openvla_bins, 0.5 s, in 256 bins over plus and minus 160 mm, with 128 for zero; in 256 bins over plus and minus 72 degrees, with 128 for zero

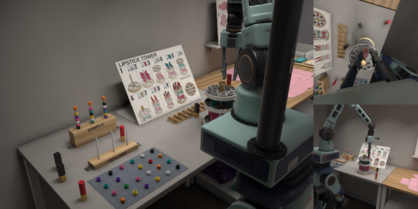R 307 -126 1264, 1 90 43, 94 14 -31, 30. Base. Camera 1408, -3 -90 -43

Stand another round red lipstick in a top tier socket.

146 98 118 128 128 128 56 128 128 128
